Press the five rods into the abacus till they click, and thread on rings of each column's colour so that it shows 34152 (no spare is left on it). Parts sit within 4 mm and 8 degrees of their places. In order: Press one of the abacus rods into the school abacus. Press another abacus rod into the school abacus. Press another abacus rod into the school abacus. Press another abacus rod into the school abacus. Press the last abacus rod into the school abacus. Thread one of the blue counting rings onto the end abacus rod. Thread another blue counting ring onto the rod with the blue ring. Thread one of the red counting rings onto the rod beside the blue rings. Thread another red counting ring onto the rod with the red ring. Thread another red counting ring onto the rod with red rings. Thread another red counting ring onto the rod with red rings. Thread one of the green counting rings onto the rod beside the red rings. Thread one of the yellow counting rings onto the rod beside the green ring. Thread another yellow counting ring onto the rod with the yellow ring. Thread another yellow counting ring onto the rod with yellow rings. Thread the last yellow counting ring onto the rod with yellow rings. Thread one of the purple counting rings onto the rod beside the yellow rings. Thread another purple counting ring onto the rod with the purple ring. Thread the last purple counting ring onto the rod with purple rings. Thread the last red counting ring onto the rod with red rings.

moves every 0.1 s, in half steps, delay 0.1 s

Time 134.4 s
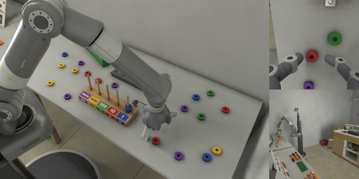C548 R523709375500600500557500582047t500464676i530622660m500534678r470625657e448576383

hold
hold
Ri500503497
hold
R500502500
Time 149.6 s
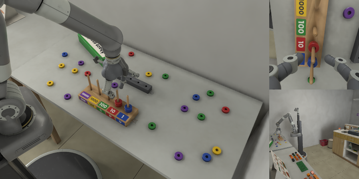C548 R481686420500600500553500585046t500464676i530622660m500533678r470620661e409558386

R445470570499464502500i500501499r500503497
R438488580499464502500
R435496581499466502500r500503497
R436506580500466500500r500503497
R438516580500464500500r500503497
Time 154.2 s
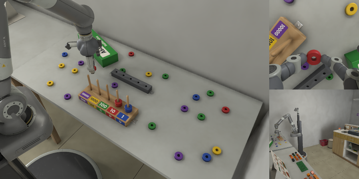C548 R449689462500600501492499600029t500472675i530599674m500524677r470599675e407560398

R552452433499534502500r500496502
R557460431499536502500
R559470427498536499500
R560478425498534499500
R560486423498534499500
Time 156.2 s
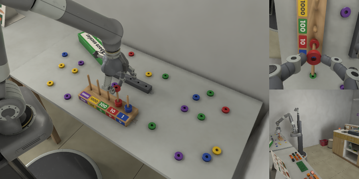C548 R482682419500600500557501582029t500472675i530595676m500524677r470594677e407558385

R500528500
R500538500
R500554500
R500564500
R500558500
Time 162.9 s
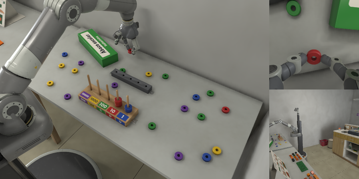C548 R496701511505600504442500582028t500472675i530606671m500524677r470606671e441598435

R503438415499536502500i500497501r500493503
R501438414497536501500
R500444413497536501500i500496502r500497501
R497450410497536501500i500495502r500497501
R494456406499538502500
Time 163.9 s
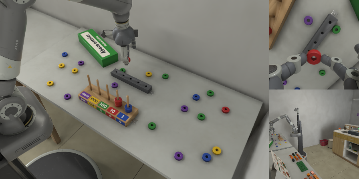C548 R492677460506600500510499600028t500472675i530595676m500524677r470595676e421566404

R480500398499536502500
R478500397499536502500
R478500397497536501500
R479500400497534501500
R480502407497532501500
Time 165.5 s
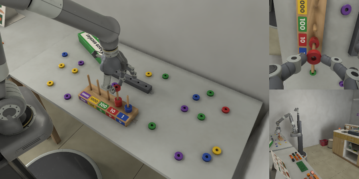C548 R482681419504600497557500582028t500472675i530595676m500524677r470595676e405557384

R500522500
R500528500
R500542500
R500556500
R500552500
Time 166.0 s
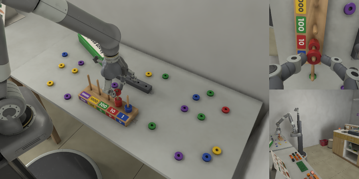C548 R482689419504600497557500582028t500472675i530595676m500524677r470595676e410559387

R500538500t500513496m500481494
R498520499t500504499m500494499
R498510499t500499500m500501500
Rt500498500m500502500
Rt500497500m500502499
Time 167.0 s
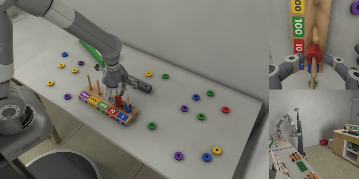C548 R482698419504600497557500582039t500467676i530597675m500530678r470597675e415561391

R515474491i500516490r500515490
R539490473501500503500i500513491r500511492
R565516458i500510492r500509494
R579532451503500503500m500501500r500506495
R581532447i500503497r500505496
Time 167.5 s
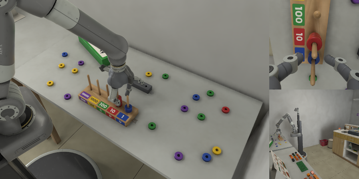C548 R491697413503600498557500582046t500464676i530622660m500533678r470620661e419562391

R581530447502500501500i500505496
R580532449r500505496
R577532450502500501500i500503497
R574530453r500502498
R559522462
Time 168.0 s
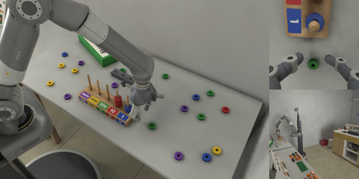C548 R513706399500600500557500582046t500464676i530625657m500534678r470624657e439571390

R539514475500500500500
R517506490
R503502497
hold
hold
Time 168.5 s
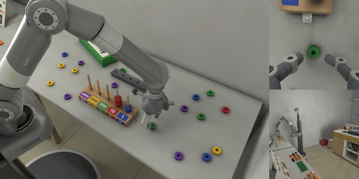C548 R522709392500600500557500582046t500464676i530625657m500534678r470625657e447576389

R500512500
R500526500
R500532500
R500530500t500504500m500496500
R500520500t500505500
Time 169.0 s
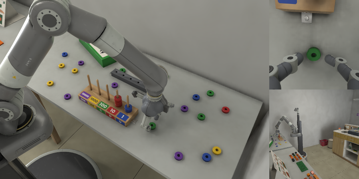C548 R522714392500600500557500582046t500464676i530625657m500534678r470625657e449578389

R500512500t500505500m500496500
R500506500t500505500m500496500
Rt500505500m500496500
Rt500505500m500496500
Rt500505500m500496500
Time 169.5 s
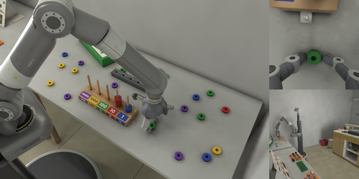C548 R522717392500600500557500582035t500469676i530625657m500528678r470625657e451580389

Rt500501500m500499500
Rt500507498i500497503m500491497r500497502
Rt500513495i500493506m500481493r500493506
Rt500518494i500493506m500475491r500493506
R499500502i500492506r500492506
R499484502i500492506m500476491r500492506
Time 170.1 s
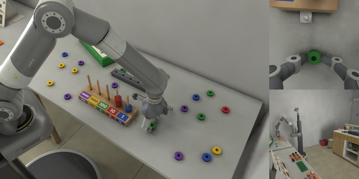C548 R522717392500600500557501582029t500472675i530619662m500525677r470618662e451580389

R500462500i500492506r500492506
R496432500i500492505r500492505
R489412506i500492505r500492505
R475406518i500492505r500492505
R461412527i500492505r500492505
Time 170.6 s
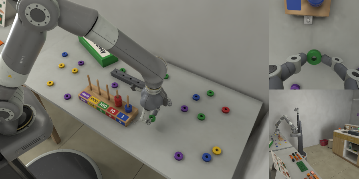C548 R520701393501600500557500582029t500473675i530606671m500525677r470606671e443573388

R447422534
R438430539
R431442545
R425452549
R421466554
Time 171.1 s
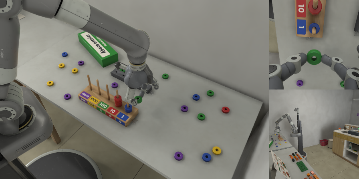C548 R504681404501600500557499582029t500473675i530600675m500525677r470599675e423562386

R416478556
R416488556
R414496555
R417500554
R422502552
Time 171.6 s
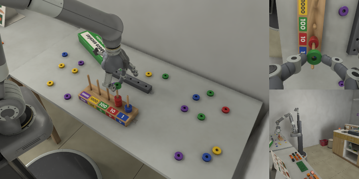C548 R481677420501600500557500582029t500473675i530600675m500525677r470599675e406557383

R443508537
R467516521
R488514508
R497504503
hold
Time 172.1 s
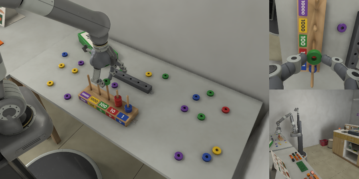C548 R470679427500600500557500582029t500473675i530600675m500525677r470599675e401556382

hold
R503510499
R503518499
R500520500
R500518500
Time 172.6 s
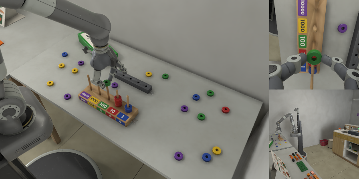C548 R470682427500600500557500582029t500473675i530600675m500525677r470599675e402557383

R500524500
R500534500
R500552500
R500564500
R501570498
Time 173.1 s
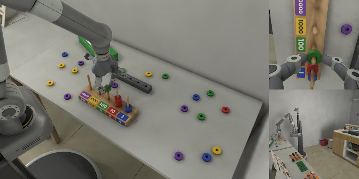C548 R470692427500600500557500582029t500473675i530600675m500525677r470599675e407558386

R500568500
R498558499
R498542499t500512496m500481493
R500524500t500504499m500493498
R500510500t500499500m500501500
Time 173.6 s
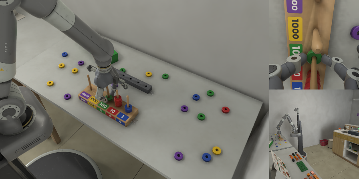C548 R470708427500600500557500582030t500472675i530600675m500525677r470599675e417562394

Rt500498500m500502500
Rt500497500m500503500
Rt500497500
Rt500497500
R500498500t500496500i500503498m500503500r500503498
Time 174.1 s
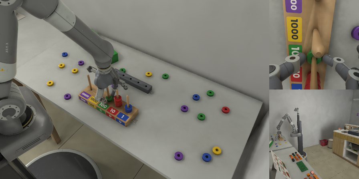C548 R470708427500600500557500582037t500469675i530600675m500529677r470599675e418562394

R500482500t500496500i500514491m500504500r500514491
R500462500t500496500i500515490r500519487
R500434500i500516489r500516489
R500412500i500513490r500513490
R500402500500498500500i500510492r500508493
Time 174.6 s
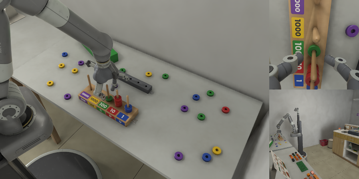C548 R470697427500600500557500582045t500464675i530616664m500533678r470617663e412560390

R495404507500494500500m500501500r500506495
R476422527499488502500
R453446550499482502500
R440474566497480501500i500501499
R433494572497482501500
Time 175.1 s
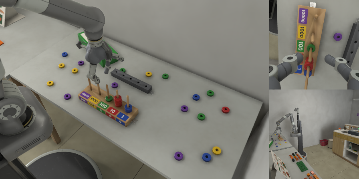C548 R463677435501600501548499588047t500464675i530624658m500534678r470625657e398556381

R432506574499482502500
R432510574502482501500
R432518574502482501500
R434526570502482501500
R437536567502482501500
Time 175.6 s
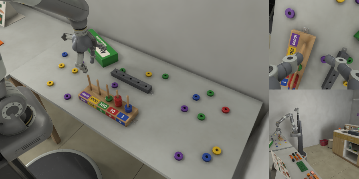C548 R445680455500600500532500595047t500464675i530625657m500534678r470625657e398557386

R438544565502482501500
R441552562500482500500
R444558561500482500500
R445560559502484501500
R446562556502484501500
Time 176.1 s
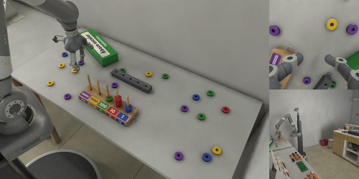C548 R428693473500600499515501599047t500464675i530625657m500534678r470625657e404560400

R448560556502482501500e508528568
R450558553502484501500
R461544540502488501500
R476530527502492501500
R490514513
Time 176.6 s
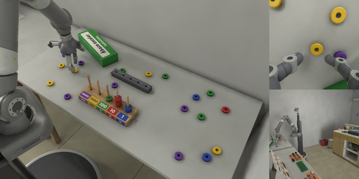C548 R416708487500600499501501600047t500464675i530625657m500534678r470625657e407568418

R497504503
hold
hold
hold
hold
R500512500
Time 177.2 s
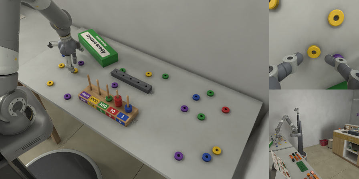C548 R415709488500600500500500600047t500464675i530625657m500534678r470625657e407569420

R500524500
R500530500
R498530499t500503500m500497500
R498522499t500504500m500496500
R500514500t500504500
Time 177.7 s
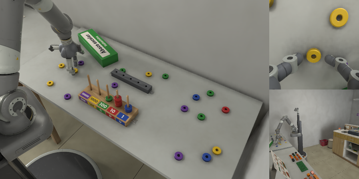C548 R415715488500600499500501600046t500464676i530625657m500534678r470625657e408572424

Rt500504500m500496500
Rt500504501
Rt500504500m500496500
Rt500505500m500496500
Rt500505500m500496501
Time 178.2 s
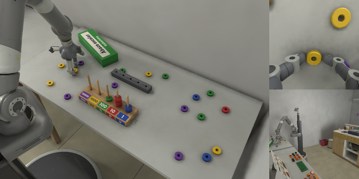C548 R415717488500600499500501600036t500469676i530625657m500528677r470625657e408572425

Rt500505500m500496501
Rt500503499i500499501m500496499r500499501
Rt500510497i500494505m500487495r500494505
R503500499t500516494i500493506m500477491r500493506
R503486499502502501500t500517494i500492506m500476490r500492506
R504464495502506501500t500516495i500492506m500478492r500492506
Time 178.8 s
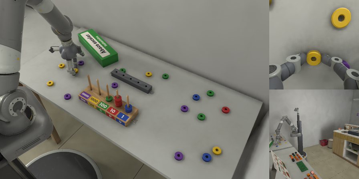C548 R415717488500600499500501600030t500471676i530620661m500524677r470620661e408572425

R517442479500512500500t500510498i500492506m500486496r500492506
R531430463500516500500t500507498i500492505m500489497r500492505
R542426452500520500500t500508498i500492505m500487496r500492505
R545426445500520500500t500510497i500492505m500484495r500492505
R547430444498520499500t500512496i500492505m500482493r500492505
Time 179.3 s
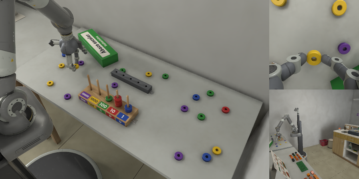C548 R421701481500600501512499599030t500472676i530608669m500525678r470608669e405564410

R549432445498522499500t500514496i500492505m500479493r500492505
R551438441497522501500t500515495i500493504m500477491r500493503
R555444436497520501500t500517494m500474490
R559454432498522499500i500498501r500497501
R560464430498522499500i500499500r500498501
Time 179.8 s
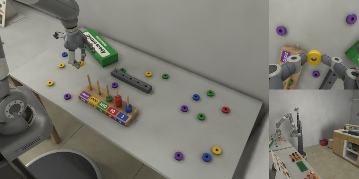C548 R435683464500600501532499595029t500472675i530598676m500525677r470597675e399557391

R563474427498522499500
R566484426497522501500
R564492425497520501500i500498500
R560500430498518499500
R543510449498514499500t500515495m500477491
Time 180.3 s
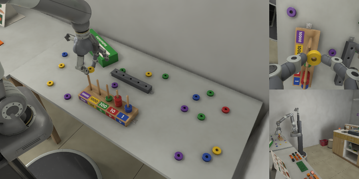C548 R452677443499600500551500586029t500472675i530596676m500525677r470595676e395556381

R525516471500508500500t500516495m500474490
R511514489t500514496i500500501m500478492r500499500
Rt500509497i500499501m500485495
R501500498499500497500t500507498m500488496
Ri500499500
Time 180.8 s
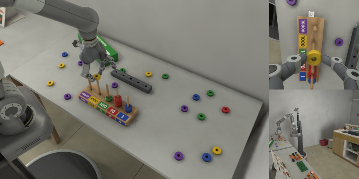C548 R458679436499600501557500582029t500472675i530594676m500525677r470594676e396556381

hold
R499500502i500501500
R499508502
R499516502
R499518502
